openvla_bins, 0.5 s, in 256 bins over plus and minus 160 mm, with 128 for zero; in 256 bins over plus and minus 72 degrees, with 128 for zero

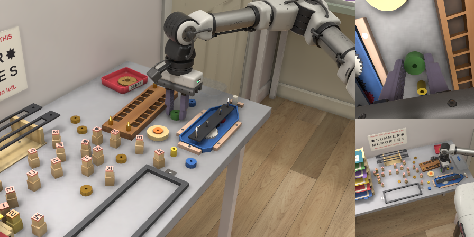R -4 -17 1129, -5 85 53, -86 -31 41, 28. Camera 602, 5 -85 -53

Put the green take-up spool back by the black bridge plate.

130 105 113 128 128 128 52
